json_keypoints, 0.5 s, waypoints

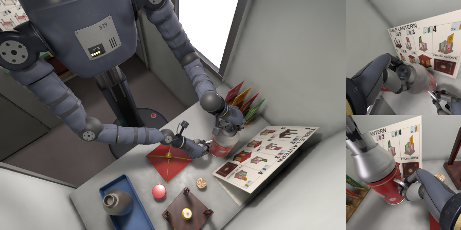R 512 202 114, 0 77 -64, 100 0 0, 0, tips 15 41 124, 24 50 126, 6 50 125, -10 41 61, -21 40 55. L 539 278 260, 0 1 -100, -60 -80 0, 50, tips 15 -16 124, 21 -81 125, 4 -80 125, -12 -75 122, -27 -77 109. Base. Camera 690 -97 1064, -38 24 -89, 58 82 -2
{"right": {"points": [511.5, 109.6, 191.1, 501.9, 201.5, 114.0, 521.9, 201.5, 114.0], "thumb": [15.2, 41.4, 124.0], "index": [23.6, 49.9, 125.6], "middle": [6.0, 49.5, 124.9], "ring": [-9.7, 40.9, 60.9], "little": [-21.4, 40.2, 55.1]}, "left": {"points": [539.1, 277.9, 379.7, 518.2, 250.6, 259.6, 559.8, 306.4, 259.8], "thumb": [14.9, -15.6, 124.2], "index": [21.0, -80.9, 125.1], "middle": [3.6, -79.6, 125.2], "ring": [-12.5, -74.9, 122.0], "little": [-27.3, -76.6, 109.2]}, "base": [0.0, 0.0, 0.000]}

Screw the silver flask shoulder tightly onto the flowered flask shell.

{"right": {"points": [511.5, 110.1, 191.4, 502.2, 201.9, 114.0, 522.2, 201.8, 114.1], "thumb": [15.3, 45.2, 122.9], "index": [22.6, 47.0, 124.6], "middle": [6.0, 46.5, 123.9], "ring": [-9.7, 41.0, 60.8], "little": [-21.1, 40.2, 55.0]}, "left": {"points": [539.8, 278.5, 379.7, 511.8, 277.8, 259.7, 567.1, 280.8, 259.6], "thumb": [14.7, -33.3, 121.4], "index": [20.8, -67.2, 123.5], "middle": [4.3, -71.3, 123.6], "ring": [-12.5, -72.7, 122.0], "little": [-27.3, -74.4, 109.2]}}
